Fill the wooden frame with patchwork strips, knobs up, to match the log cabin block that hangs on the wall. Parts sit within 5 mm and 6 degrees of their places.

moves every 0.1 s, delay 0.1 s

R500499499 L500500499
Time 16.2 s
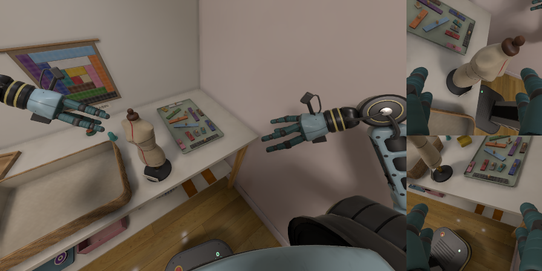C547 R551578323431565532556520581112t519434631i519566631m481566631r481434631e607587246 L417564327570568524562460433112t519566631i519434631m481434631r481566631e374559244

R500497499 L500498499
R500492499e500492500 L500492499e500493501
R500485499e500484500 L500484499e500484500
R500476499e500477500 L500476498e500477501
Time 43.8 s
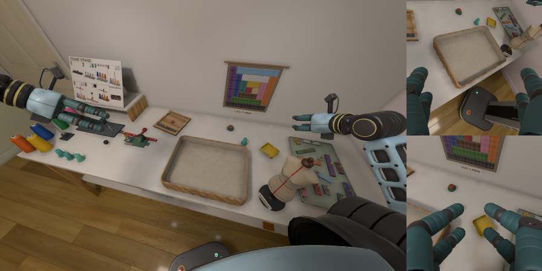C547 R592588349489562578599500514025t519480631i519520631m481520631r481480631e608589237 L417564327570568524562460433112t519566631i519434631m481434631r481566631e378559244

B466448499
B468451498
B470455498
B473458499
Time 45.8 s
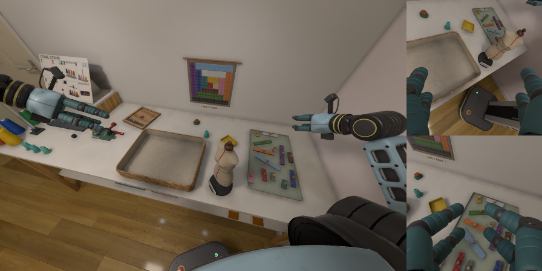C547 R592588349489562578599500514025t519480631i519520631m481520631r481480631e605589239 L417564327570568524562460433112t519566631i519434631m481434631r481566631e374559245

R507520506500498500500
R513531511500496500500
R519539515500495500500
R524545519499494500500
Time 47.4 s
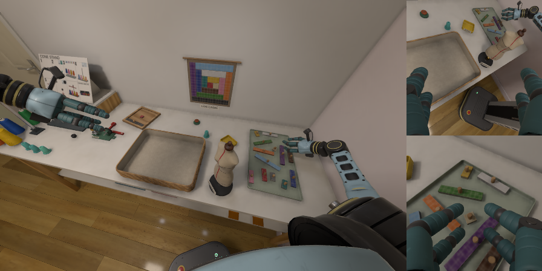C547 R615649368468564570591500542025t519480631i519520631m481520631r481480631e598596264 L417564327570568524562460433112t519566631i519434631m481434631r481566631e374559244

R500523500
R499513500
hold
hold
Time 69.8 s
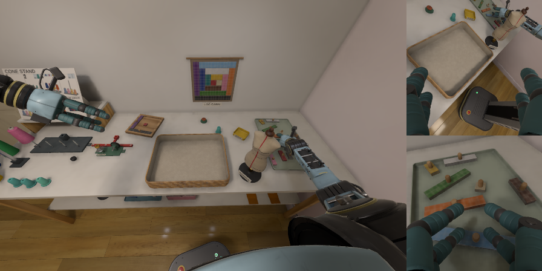C547 R621657389527557578594500467024t519480631i519520631m481520631r481479631e591598276 L417564327570568524562459433112t519566631i519434631m481434631r481566631e374559244

R502510499t500506500m500495500r500506500
R501510499t500506500i500494500m500494500r500506500
R500508498t500506500i500494500m500495500r500506500
R500506498t500506500i500494500m500495500r500506500
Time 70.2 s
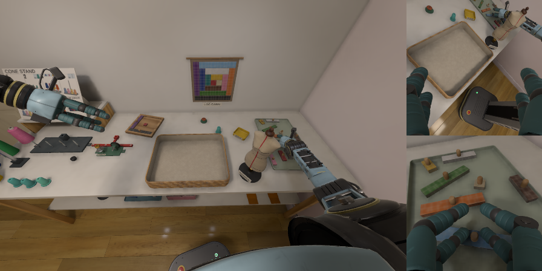C547 R622661389527557578594500467009t519488631i519513631m481514631r481487631e589598278 L417564327570568524562460433112t519566631i519434631m481434631r481566631e374559244

Rt500506500i500494500m500499500r500501500
Rt500505499i500494499r500501499
R500500499t500502499i500497499m500496498r500505498
Rt500504497i500493496m500490496r500511496
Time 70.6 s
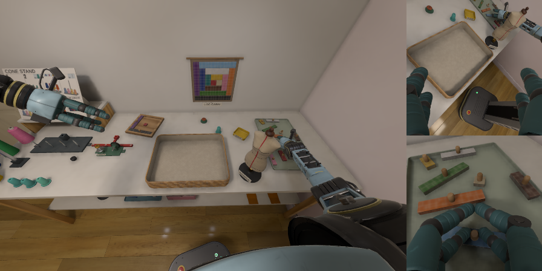C547 R622662389527557578594500467000t519494631i519507631m481513631r481488632e588598279 L417564327570568524562459433112t519566631i519434631m481434631r481566631e374559244

Rt500502499i500496498m500493498r500508498
R499498499t500502499r500507498
R499496499
R500494499r500507497
R500489499
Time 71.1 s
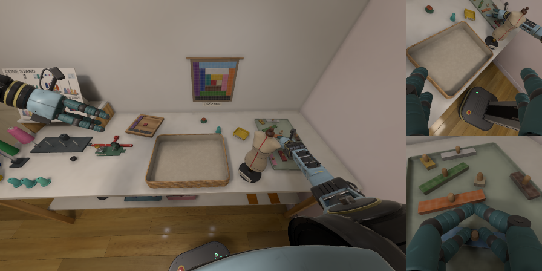C547 R622661389527557578594500467000t519494631i519507631m481513632r481489632e589598278 L417564327570568524562459433112t519566631i519434631m481434631r481566631e374559244

R500484498
R499480498
R500478499m500493497e511494493
R499473499e514491492
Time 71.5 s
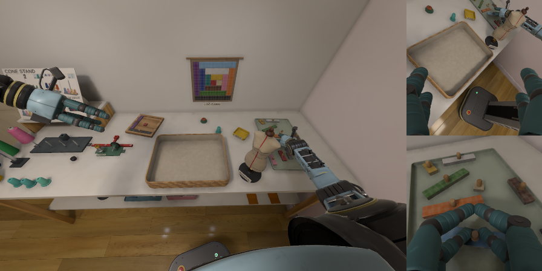C547 R622657388527557577594500467000t519494631i519507631m481513632r481489632e590598276 L417564327570568524562459433112t519566631i519434631m481434631r481566631e374559244

R500467499500498500500
R500457498501497500500
R500449498501495500500
R499442498500493500500
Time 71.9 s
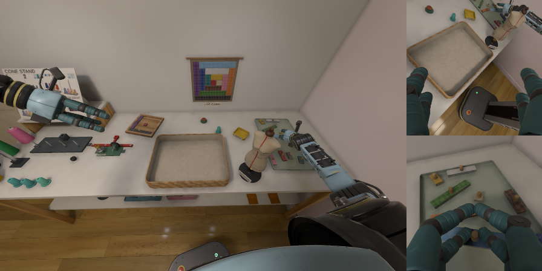C547 R622643388525557578595500470000t519494631i519507631m481512631r481489632e599592271 L417564327570568524562459433112t519566631i519434631m481434631r481566631e374559244

R498438498500491500500
R497436499500491500500e529454494
R496435499500491500500
R495435501500490500500
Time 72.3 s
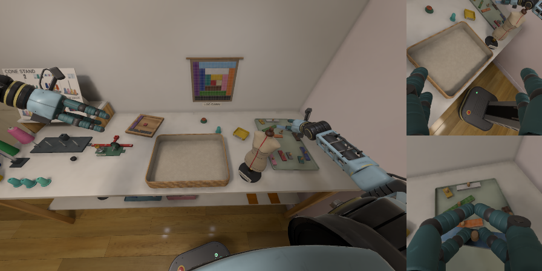C547 R622622388518557580598500479000t519494631i519507631m481512631r481489632e608578268 L417564327570568524562459433112t519566631i519434631m481434631r481566631e374559244

R494435503500490500500
R493437506500491500500
R493441507500492500500
R493448508500493500500
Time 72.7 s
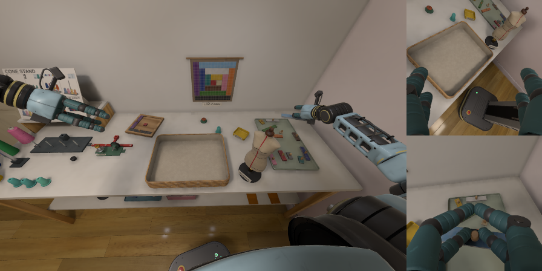C547 R620604390510557582599500488000t519494631i519507631m481512631r481489632e612569268 L417564327570568524562459433112t519566631i519434631m481434631r481566631e374559244

R494456508500495500500
R496471506500497500500
hold
hold
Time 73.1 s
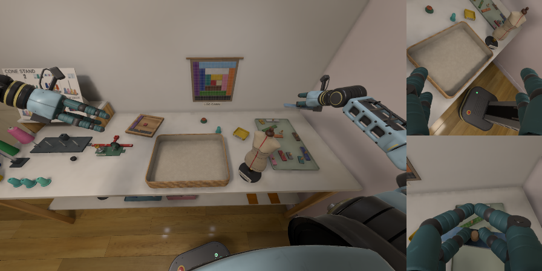C547 R618590393505557582600500494000t519494631i519507631m481512631r481489632e612562271 L417564327570568524562459433112t519566631i519434631m481434631r481566631e374559244

hold
R500498498501500500500
hold
hold
hold
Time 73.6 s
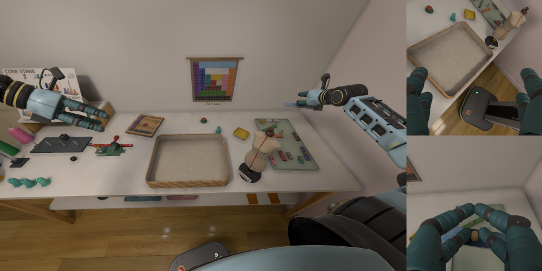C547 R618590393505557582600500494000t519494631i519507631m481512631r481489632e612563271 L417564327570568524562460433112t519566631i519434631m481434631r481566631e374559244

hold
hold
R499499497
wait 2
R499499498
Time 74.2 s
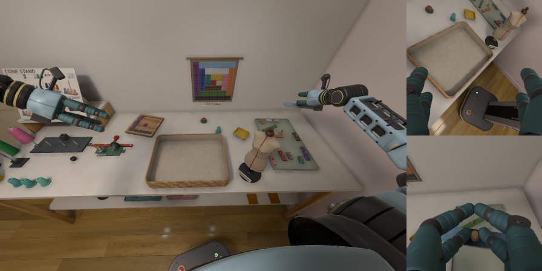C547 R618590393505557582600500494000t519494631i519507631m481512631r481489632e612563271 L417564327570568524562460433112t519566631i519434631m481434631r481566631e374559244

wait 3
B503503502
B508508508
B514515514
B520521520
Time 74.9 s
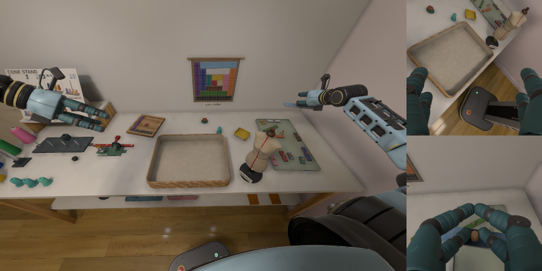C547 R617590393505557582600500494000t519494631i519507631m481512631r481489632e609563273 L416564327569568524562460433112t519566631i519434631m481434631r481566631e371559245

B526528525
B531533530
B535538534
B538541538
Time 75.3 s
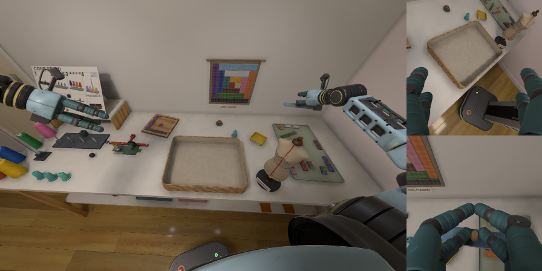C547 R617590393505557582600500494000t519494631i519507631m481512631r481489632e608563274 L416564327570568524562459433112t519566631i519434631m481434631r481566631e371559244

B541545541
B544548543
Rt500501499i500497498 B545550545
B546551546
